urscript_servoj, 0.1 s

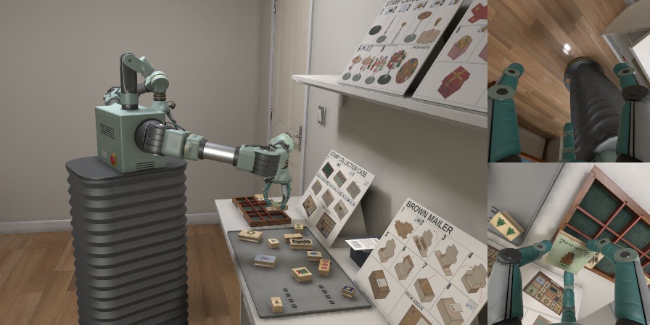R joints 76 50 -79 95 -135 111 117, 517 -303 904, 0 0 -100, 32 95 0, 62, tips 0 -38 146, 35 20 147, -34 20 147. L joints 110 73 -78 133 -115 138 -27, 304 331 1114, 0 0 -100, 76 -65 0, 142, tips 0 82 147, 71 -41 147, -71 -41 147. Torso joints 375. Base. Camera -599 -1587 1507, 57 78 -25, 81 -58 2
servoj([1.3302, 0.8656, -1.3813, 1.6526, -2.3560, 1.9379, 2.0352]) # right
rq_move(144) # right
set_thumb([0.000, -0.038, 0.146]) # right
set_index([0.035, 0.020, 0.147]) # right
set_middle([-0.034, 0.020, 0.147]) # right
servoj([1.9273, 1.2693, -1.3589, 2.3240, -2.0135, 2.4043, -0.4745]) # left
rq_move(0) # left
set_thumb([0.000, 0.082, 0.147]) # left
set_index([0.071, -0.041, 0.147]) # left
set_middle([-0.071, -0.041, 0.147]) # left
set_torso([0.375])
set_base([0.000, 0.000, 0.0000])

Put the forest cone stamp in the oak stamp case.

servoj([1.2994, 0.8424, -1.3739, 1.6323, -2.3690, 1.9130, 2.0743]) # right
rq_move(171) # right
set_thumb([0.000, -0.034, 0.146]) # right
set_index([0.026, 0.017, 0.145]) # right
set_middle([-0.025, 0.017, 0.145]) # right
servoj([1.9275, 1.2697, -1.3582, 2.3249, -2.0126, 2.4043, -0.4739]) # left
